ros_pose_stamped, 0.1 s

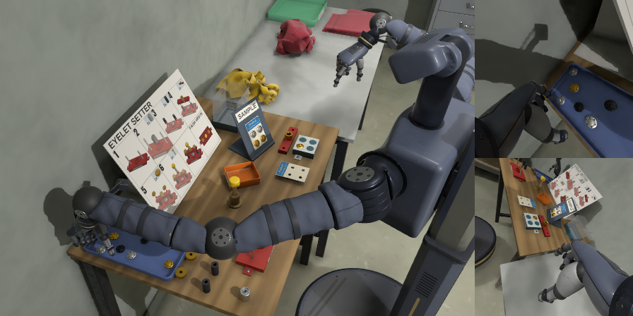R 442 -376 152, 0 0 -100, 44 90 0, 57, tips 15 -3 125, 15 96 125, 6 43 74, -10 40 66, -22 39 59. L 576 623 56, -28 -2 -96, -96 -5 28, 49, tips 15 -3 124, 15 -91 126, 6 -44 74, -10 -40 66, -22 -39 59. Base. Camera -163 919 1004, 49 -56 -67, -75 -66 0
right_pose: {position: {x: 0.4417, y: -0.3756, z: 0.1521}, orientation: {x: 0.223, y: 0.975, z: 0.000, w: 0.002}}
right_gripper: {position: 0.0575}
right_thumb: {thumb_x: 0.0153, thumb_y: -0.0028, thumb_z: 0.1248}
right_index: {index_x: 0.0154, index_y: 0.0961, index_z: 0.1253}
right_middle: {middle_x: 0.0062, middle_y: 0.0432, middle_z: 0.0740}
right_ring: {ring_x: -0.0097, ring_y: 0.0400, ring_z: 0.0657}
right_little: {little_x: -0.0215, little_y: 0.0391, little_z: 0.0593}
left_pose: {position: {x: 0.5760, y: 0.6235, z: 0.0562}, orientation: {x: 0.719, y: -0.680, z: -0.095, w: 0.103}}
left_gripper: {position: 0.0490}
left_thumb: {thumb_x: 0.0153, thumb_y: -0.0032, thumb_z: 0.1242}
left_index: {index_x: 0.0147, index_y: -0.0907, index_z: 0.1257}
left_middle: {middle_x: 0.0062, middle_y: -0.0437, middle_z: 0.0741}
left_ring: {ring_x: -0.0097, ring_y: -0.0400, ring_z: 0.0657}
left_little: {little_x: -0.0216, little_y: -0.0393, little_z: 0.0590}
base: {forward: 0.0000, left: 0.0000, turn_left: 0.000}

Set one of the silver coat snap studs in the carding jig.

right_pose: {position: {x: 0.4415, y: -0.3754, z: 0.1523}, orientation: {x: 0.224, y: 0.975, z: 0.000, w: 0.003}}
right_gripper: {position: 0.0577}
right_thumb: {thumb_x: 0.0154, thumb_y: -0.0030, thumb_z: 0.1247}
right_index: {index_x: 0.0156, index_y: 0.0964, index_z: 0.1258}
right_middle: {middle_x: 0.0062, middle_y: 0.0432, middle_z: 0.0741}
right_little: {little_x: -0.0208, little_y: 0.0392, little_z: 0.0587}
left_pose: {position: {x: 0.5772, y: 0.6231, z: 0.0533}, orientation: {x: 0.720, y: -0.680, z: -0.096, w: 0.100}}
left_gripper: {position: 0.0491}
left_thumb: {thumb_x: 0.0161, thumb_y: -0.0039, thumb_z: 0.1240}
left_index: {index_x: 0.0147, index_y: -0.0906, index_z: 0.1257}
left_ring: {ring_x: -0.0098, ring_y: -0.0406, ring_z: 0.0649}
left_little: {little_x: -0.0215, little_y: -0.0393, little_z: 0.0591}
